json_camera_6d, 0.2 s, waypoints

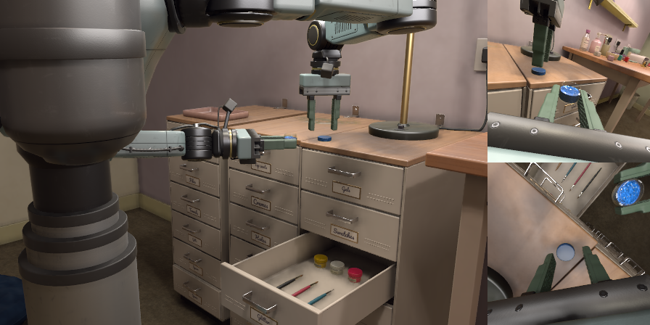R 190 -90 1083, 0 97 24, -99 3 -10, 45. L 102 -46 1013, 99 -3 10, 11 23 -97, 30. Camera 530, -1 -97 -25
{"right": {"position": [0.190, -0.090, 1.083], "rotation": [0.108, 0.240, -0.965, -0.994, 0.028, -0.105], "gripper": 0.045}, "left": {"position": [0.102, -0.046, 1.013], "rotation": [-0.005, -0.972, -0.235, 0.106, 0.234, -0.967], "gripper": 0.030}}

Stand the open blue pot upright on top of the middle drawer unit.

{"right": {"position": [0.162, -0.094, 1.055], "rotation": [0.117, 0.242, -0.963, -0.993, 0.029, -0.114], "gripper": 0.045}, "left": {"position": [0.102, -0.046, 1.013], "rotation": [0.002, -0.972, -0.234, 0.111, 0.233, -0.966], "gripper": 0.018}}
